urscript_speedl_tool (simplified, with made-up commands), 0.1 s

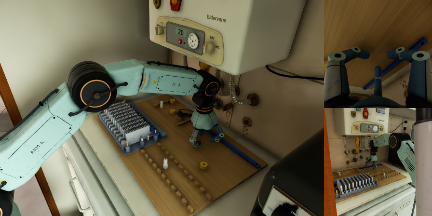R 168 550 654, 12 99 9, 74 -15 66, 43, tips 0 -29 133, 26 15 133, -25 14 133. Base. Camera 580, 1 53 85, 100 -1 0

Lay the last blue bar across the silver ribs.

speedl(in_tool([-0.135, 0.086, 0.038, -0.12, -0.05, -1.77]), a=5)
rq_move(178)
set_thumb([0.000, 0.000, 0.000])
set_index([0.000, 0.000, 0.000])
set_middle([0.000, 0.000, 0.000])
set_base([0.000, 0.000, 0.00])
